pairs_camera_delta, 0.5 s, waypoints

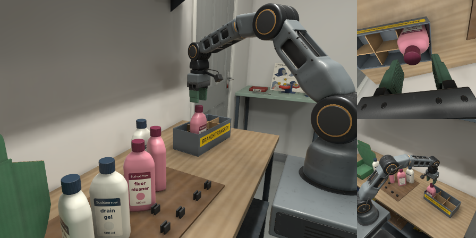R 82 -86 1052, 0 96 28, -59 23 -78, 52. Base. Camera 456, 0 -96 -28

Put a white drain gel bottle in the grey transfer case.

position x=-77 y=+4 z=-84 rotation rx=+0.3 ry=-10.6 rz=-3.0 grip=+8
